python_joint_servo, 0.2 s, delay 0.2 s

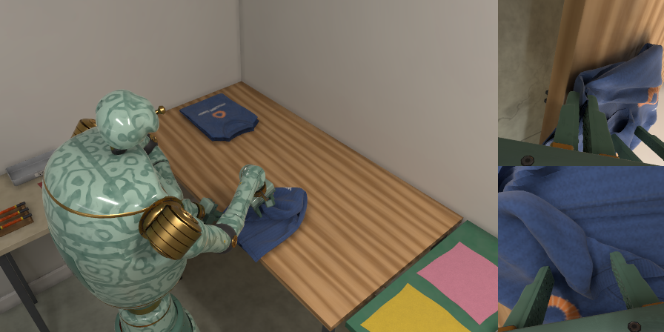R joints 37 -14 -29 63 145 99 90, 541 4 55, 31 0 -95, -95 -4 -31, 60. L joints 54 28 -112 109 21 -100 52, 396 100 28, 76 0 -65, 65 1 76, 6. Torso joints 399. Base. Camera -234 -895 1245, 47 61 -64, 78 -62 -2
right.servo_j([0.652, -0.247, -0.514, 1.095, 2.531, 1.735, 1.571])
right.gripper.move(0.060)
left.servo_j([0.934, 0.487, -1.950, 1.910, 0.358, -1.752, 0.907])
left.gripper.move(0.006)
torso.move(0.399)
base.move(0.000, 0.000, 0.000)

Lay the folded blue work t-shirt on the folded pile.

right.servo_j([0.654, -0.259, -0.499, 1.048, 2.544, 1.674, 1.592])
left.servo_j([0.934, 0.487, -1.950, 1.911, 0.359, -1.752, 0.906])
left.gripper.move(0.007)
